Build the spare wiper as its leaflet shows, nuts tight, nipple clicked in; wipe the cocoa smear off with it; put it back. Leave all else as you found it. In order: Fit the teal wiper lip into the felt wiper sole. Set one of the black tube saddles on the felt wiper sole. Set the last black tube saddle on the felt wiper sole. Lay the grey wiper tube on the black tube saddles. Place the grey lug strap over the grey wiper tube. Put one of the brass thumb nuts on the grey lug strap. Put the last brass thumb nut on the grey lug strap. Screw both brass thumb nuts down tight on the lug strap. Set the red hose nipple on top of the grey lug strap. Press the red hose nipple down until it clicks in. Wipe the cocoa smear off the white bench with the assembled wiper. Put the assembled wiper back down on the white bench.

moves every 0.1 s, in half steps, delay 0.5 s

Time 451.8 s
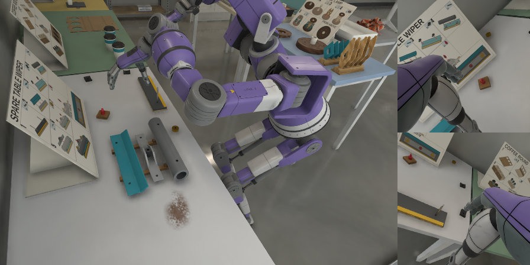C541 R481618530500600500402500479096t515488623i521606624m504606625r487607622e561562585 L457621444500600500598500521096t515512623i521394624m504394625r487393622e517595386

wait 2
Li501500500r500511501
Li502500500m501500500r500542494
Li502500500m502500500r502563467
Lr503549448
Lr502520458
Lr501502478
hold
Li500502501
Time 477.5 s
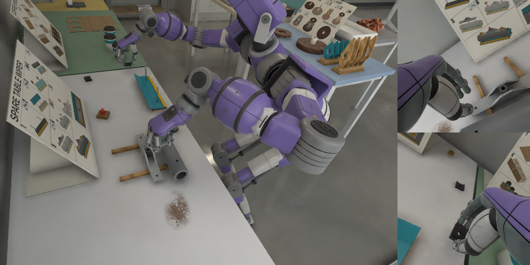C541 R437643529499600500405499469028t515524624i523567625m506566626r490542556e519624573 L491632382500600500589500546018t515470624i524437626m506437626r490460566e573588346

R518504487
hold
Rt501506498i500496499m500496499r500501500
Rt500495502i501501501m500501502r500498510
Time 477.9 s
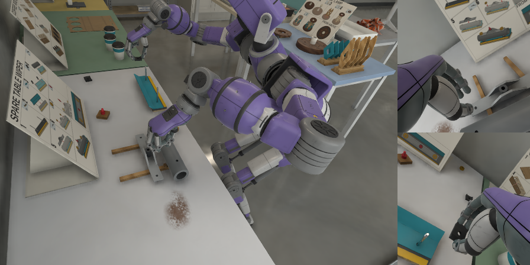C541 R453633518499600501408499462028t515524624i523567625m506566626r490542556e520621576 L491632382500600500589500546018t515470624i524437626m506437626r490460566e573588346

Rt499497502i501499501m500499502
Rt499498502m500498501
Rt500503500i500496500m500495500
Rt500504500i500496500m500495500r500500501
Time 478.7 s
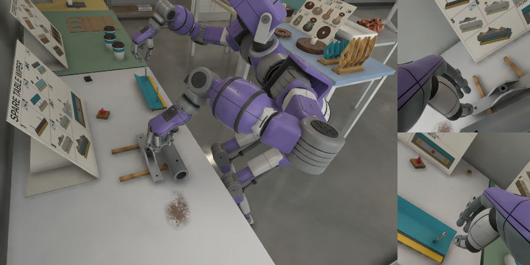C541 R456633516500600500408500460012t515532624i524561625m506558625r490540565e521622576 L491632382500600500589500546018t515470624i524437626m506437626r490460566e573588346

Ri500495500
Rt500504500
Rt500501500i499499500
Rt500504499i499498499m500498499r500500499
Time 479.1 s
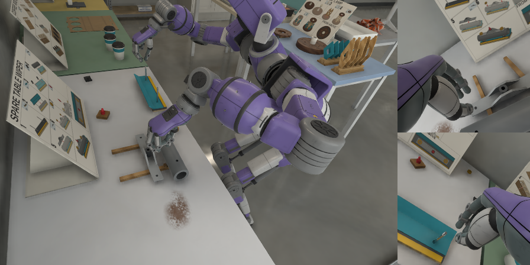C541 R456633516500600500408500460002t515537624i524556625m506551625r490540566e521622576 L491632382500600500589500546018t515470624i524437626m506437626r490460566e573588346

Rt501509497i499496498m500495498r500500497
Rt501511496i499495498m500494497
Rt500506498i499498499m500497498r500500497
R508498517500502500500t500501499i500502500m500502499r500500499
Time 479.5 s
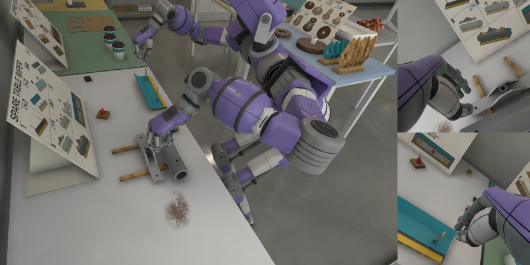C541 R456633516500600500408500460000t515540624i524551625m506550625r490540566e521622576 L491632382500600500589500546018t515470624i524437626m506437626r490460566e573588346

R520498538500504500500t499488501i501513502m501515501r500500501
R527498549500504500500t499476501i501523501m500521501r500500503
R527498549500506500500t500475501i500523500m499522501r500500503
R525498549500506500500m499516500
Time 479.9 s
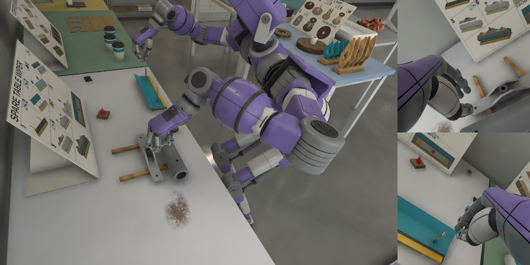C541 R456633516500600500408500460000t516542624i524551625m507549625r490540563e521622576 L491632382500600500589500546018t515470624i524437626m506437626r490460566e573588346

R523498549500504498500e569422545
R523496547500504498500e581360541
R522496539500504500500e578326521
R521496535500504500500e564354499
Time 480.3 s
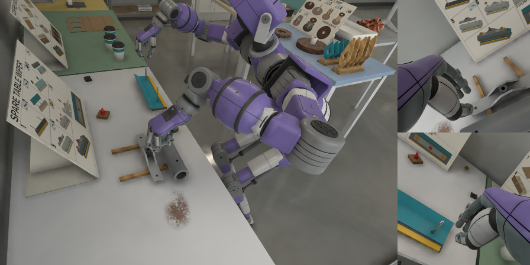C541 R461633524499600500407500463027t515526625i525568626m507567626r490540565e531616584 L491632382500600500589500546018t515470624i524437626m506437626r490460566e573588346

R520494542498506500500
R520498542498504500500
R520498544500504500500
R533500564500508500500
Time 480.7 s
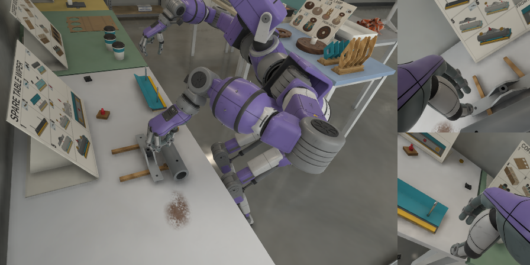C541 R466632534500600501406500466048t515515625i524578625m506579626r490540566e546589592 L491632382500600500589500546018t515470624i524437626m506437626r490460566e573588346

R551504590500512500500
R562526596500516500500
R563554586500518498500
R553582557500518498500
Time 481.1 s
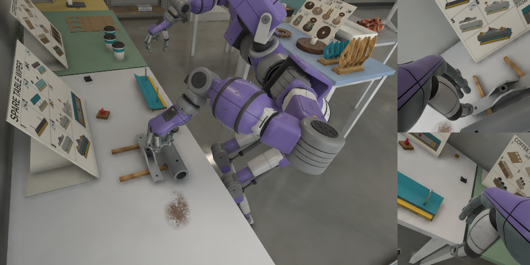C541 R470632543500600500405500469049t515515625i524578625m506579626r490540566e558574590 L491632382500600500589500546018t515470624i524437626m506437626r490460566e573588346

R546604528502518498500e503492495
R539612503502516498500e490524514
R531608490500514500500e494566529
R526608484500514500500
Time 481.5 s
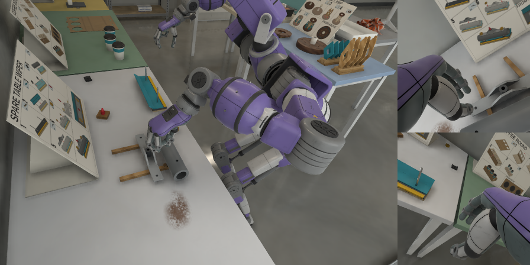C541 R481635561499600500402499478049t515515625i524578625m506579626r490540566e575566587 L491632382499600500589500546018t515470624i524437626m506437626r490460566e573588346

R525612480500516500500
R525616478502516500500
R525618478502516500500
R527620480502516500500
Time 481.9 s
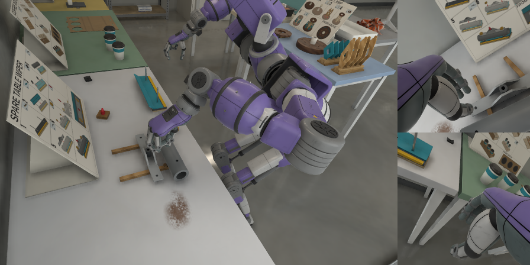C541 R491658565500600500400500491049t515515625i524578625m506579626r490540566e575572589 L491632382500600500589500546018t515470624i524437626m506437626r490460566e573588346

R530620482502516500500
R528616484500514502500e404552493
R528616482500514502500
R529618480500516500500e393574469
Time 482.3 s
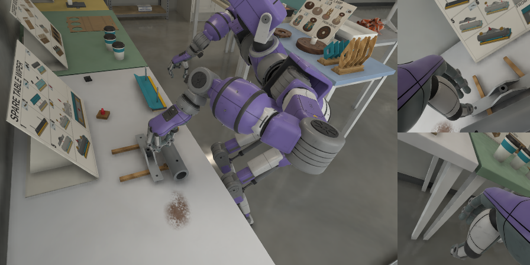C541 R497685561500600499400500504049t515515625i524578625m506579626r490540566e570591594 L491632382500600500589500546018t515470624i524437626m506437626r490460566e573588346

R527618478500516500500e409590460
R531622477500516498500
R527620480500516500500
R530618482500516500500
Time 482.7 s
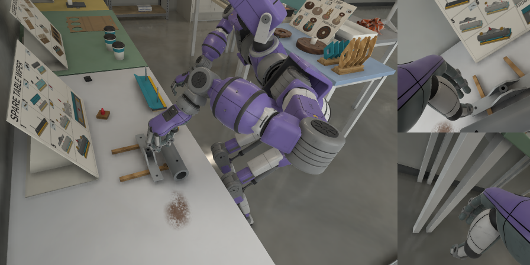C541 R503711557500600500401500515049t515515625i524578625m506579626r490540566e551604593 L491632382500600500589500546018t515470624i524437626m506437626r490460566e573588346

R529618480500516500500
R527612480502516500500
R525610480502514500500e523598438
R522592485500512500500
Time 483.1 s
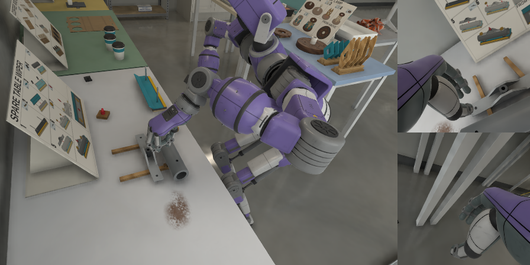C541 R509734553500600500403500525049t515515625i524578625m506579626r490540566e535625583 L491632382500600500589500546018t515470624i524437626m506437626r490460566e573588346

R519568491500510500500
R509538495
R504514497502502500500
hold
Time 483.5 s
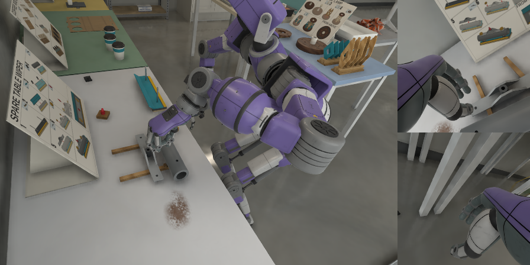C541 R514760548500600500407500536049t515515625i524578625m506579626r490540566e535647569 L491632382500600500589500546018t515470624i524437626m506437626r490460566e573588346

hold
hold
R500500498
R499502492498500500500
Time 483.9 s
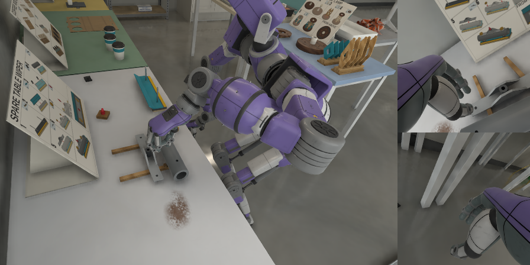C541 R518772546500600500409500541049t515515625i524578625m506579626r490540566e538656563 L491632382500600500589500546018t515470624i524437626m506437626r490460566e573588346

R497504478496498499500
R495506464494496499500e509510493
R493508449494494499500e517514492
R493510440492494499500e521518489
R489508435490494499500e522520487
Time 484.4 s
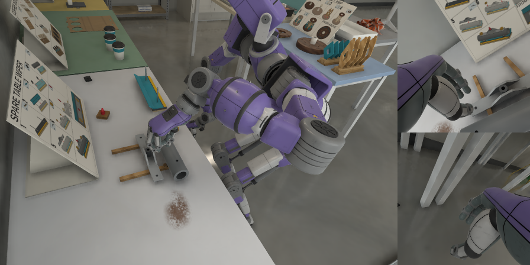C541 R518772546500600500409500542049t515515625i524578625m506579626r490540566e538656562 L491632382500600500589500546018t515470624i524437626m506437626r490460566e573588346

R486506433490494499500e528522484
R484504432490494501500e534524483
R483502438492494503500e538524482
R480500448492494503500e540522482
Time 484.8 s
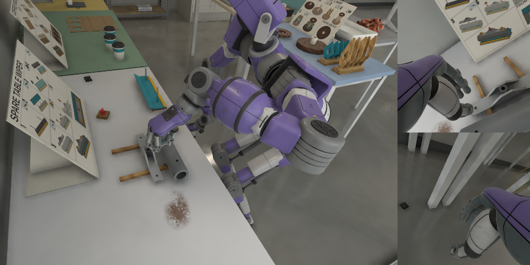C541 R516774537501600495408503539049t515515625i524578625m506579626r490540566e541659560 L491632382500600500589500546018t515470624i524437626m506437626r490460566e573588346

R480500460494496503500e544520482
R482500474496498503500e548520483
R485500492499500504500e550518485
R487500510503500504500e550514485
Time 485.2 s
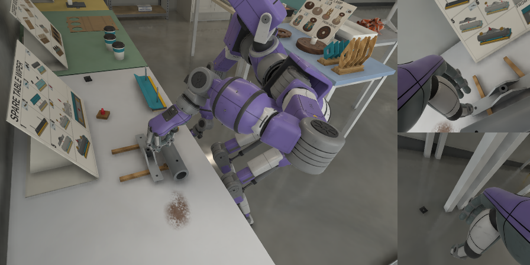C541 R513775522501599488406505534049t515515625i524578625m506579626r490540566e548664556 L491632382500600500589500546018t515470624i524437626m506437626r490460566e573588346

R493502523505500503500e551512487
R499504536507502503500e551510487
R505506548510504501500e549506489
R510506553510504501500e545504490
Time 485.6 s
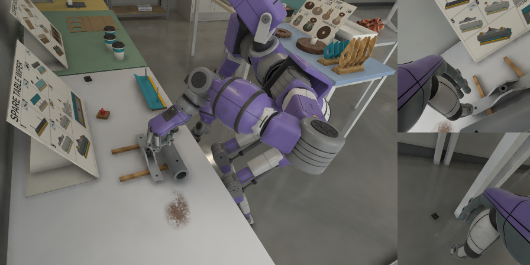C541 R509775514500599485405505531049t515515625i524578625m506579626r490540566e557668553 L491632382500600500589500546018t515470624i524437626m506437626r490460566e573588346

R516504552510502501500e539502492
R518504552510502499500e535500493
R517504546510502499500e529500494
R516504538508502499500e523500495
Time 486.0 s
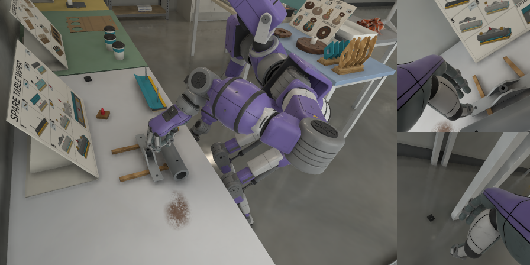C541 R508776520498599489405502532049t515515625i524578625m506579626r490540566e568670550 L491632382500600500589500546018t515470624i524437626m506437626r490460566e573588346

R511502523504502499500e516500496
R506500513e508500497
R501500504502500500500
R500500500
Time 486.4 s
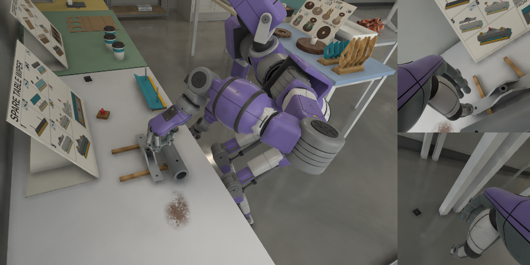C541 R511777532499600497406500534049t515515625i524578625m506579626r490540566e576670549 L491632382500600500589500546018t515470624i524437626m506437626r490460566e573588346

hold
hold
B500499501
B499497505
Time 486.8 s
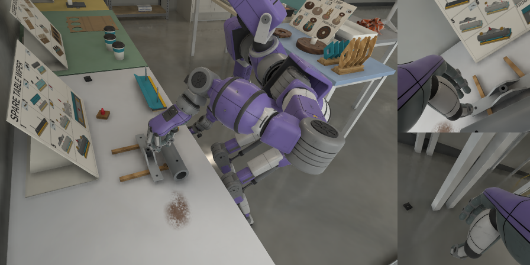C541 R513777537500600500406500535049t515515625i524578625m506579626r490540566e578670548 L491632382500600500589500546018t515470624i524437626m506437626r490460566e573588346

B498494512
B496489519
B495485526
B493481532
B493478538
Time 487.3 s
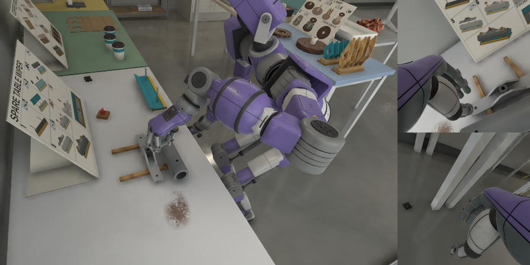C541 R513777537500600500406500535049t515515625i524578625m506579626r490540566e577670548 L492632382500600500589500546018t515470624i524437626m506437626r490460566e574588346

B492475544
B491472550
B490469554
B490467559
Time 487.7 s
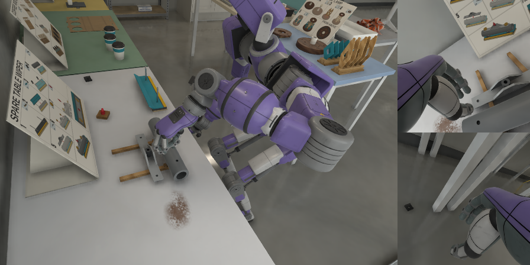C541 R510777537500600500404500529049t515515625i524578625m506579626r490540566e572670553 L498632381500600500585500552018t515470624i524437626m506437626r490460566e584588351

B490465561
B489463565
B488461567
B488462566
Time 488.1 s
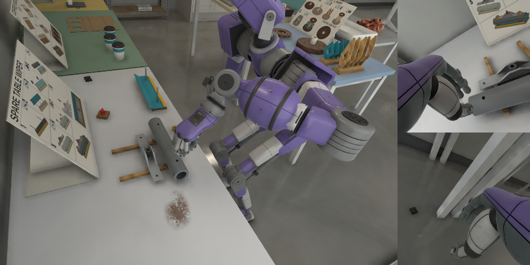C541 R503777535500600500401500515049t515515625i524578625m506579626r490540566e562670561 L513632379499600500577500563018t515470624i524437626m506437626r490460566e604588363

B488461569
B488460569
B489461568
B489462567
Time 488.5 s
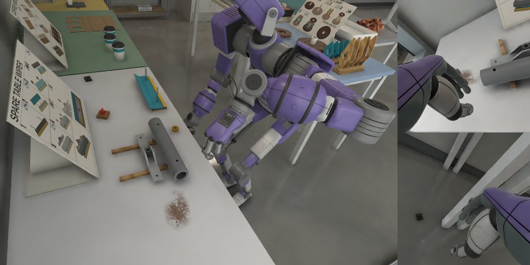C541 R494777532500600500400500496049t515515625i524578625m506579626r490540566e547670568 L533632381499600500564500577018t515470624i524437626m506437626r490460566e626588382

B489464564
B489465561
B490467557
B490469553
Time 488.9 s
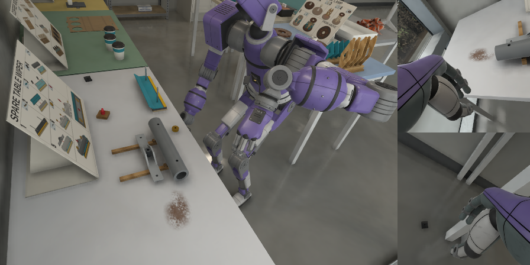C541 R484777527500600500404500473049t515515625i524578625m506579626r490540566e529670573 L557632388499600500545500589018t515470624i524437626m506437626r490460566e645588407

B491473548
B492476543
B494480536
B495483529
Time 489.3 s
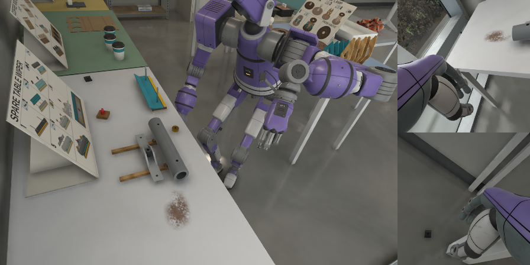C541 R478777521500600500409500458049t515515625i524578625m506579626r490540566e513670575 L573632397499600500529500596018t515470624i524437626m506437626r490460566e657588433

B495486524
B496490517
B498495510
hold
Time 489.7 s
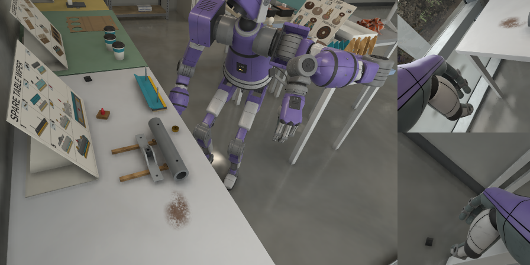C541 R473777516500600500416500445049t515515625i524578625m506579626r490540566e502670574 L585632406499600500515500599018t515470624i524437626m506437626r490460566e663588452

hold
hold
hold
R500502500
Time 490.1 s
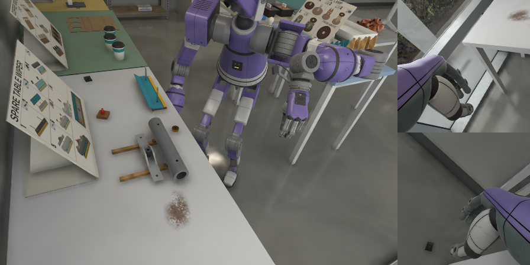C541 R471777513500600500420500440049t515515625i524578625m506579626r490540566e497670573 L590631411499600500509500600018t515470624i524437626m506437626r490460566e665588460

R500506500e510508501 L500508500e500516498
R500516502e521520503 L500518500e499536494
R503526504e525530503 L500528500e499550492
R500534502e522538501 L500534498e499556492
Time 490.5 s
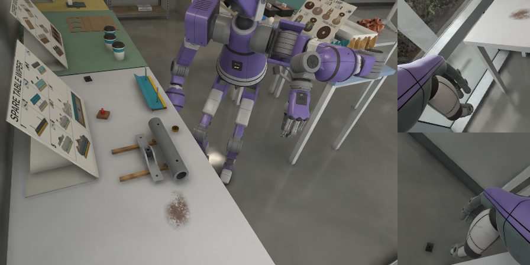C541 R472777513500600500420500440049t515515625i524578625m506579626r490540566e497670573 L590632410500600500509500600018t515470624i524437626m506437626r490460566e665588460

R500544502e524546497 L500544498e499564492
R500552502502500500500e527550490 L500552500502500500500e499566492
R500552502e525550488 L500554500e499564492
R502548500e521546491 L500550498e499560492
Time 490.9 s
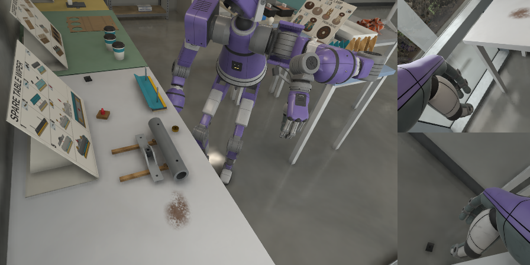C541 R472780513500600500420500440049t515515625i524578625m506579626r490540566e500674573 L590634411500600500509500600018t515470624i524437626m506437626r490460566e665594459

R500542500e516544496 L500544498e499556494
R500542500e514544496 L500542500e499554492
R500540500e510542501 L500540500e499554492
R500540498e510542501 L500540500e499554492
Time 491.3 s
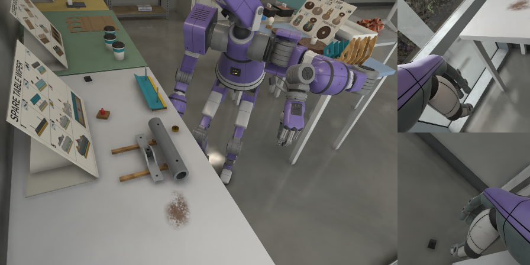C541 R472790513500600501420501440049t515515625i524578625m506579626r490540566e505684571 L590645410500600501509499600018t515470624i524437626m506437626r490460566e664608457

R500544500e512546498 L500544500e499556492
R502544500e514546496 L500546500e499558492
R500540500e512544498 L500542500e499554492
R500542500e512544496 L500540500e499552492
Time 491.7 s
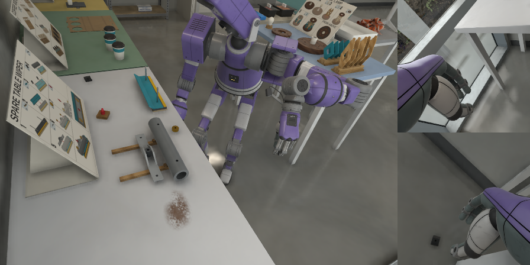C541 R472800513500600501420501440049t515515625i524578625m506579626r490540566e508694570 L590655410500600501509499600018t515470624i524437626m506437626r490460566e664620456

R500540500e510542499 L500538500e499552490
R498538498e510542497 L500540500e499552490
R498540500e511542494 L500540500e499550492
R500540498e513542492 L500540500e499550492
